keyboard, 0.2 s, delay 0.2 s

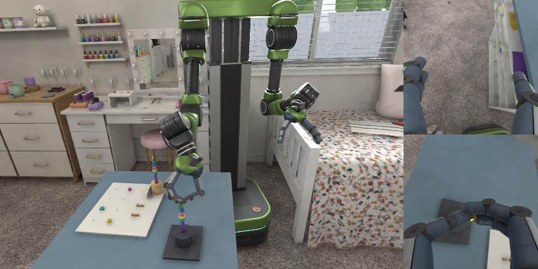R -74 452 537, -20 70 -68, -92 -38 -12, 0, tips 0 -7 127, 12 1 127, -12 13 131. L 380 413 857, -3 64 -77, -100 0 4, 126, tips 0 75 145, 12 -74 147, -12 -74 147. Camera 1333, -1 40 92, 100 3 0

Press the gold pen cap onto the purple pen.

R> d1 f2
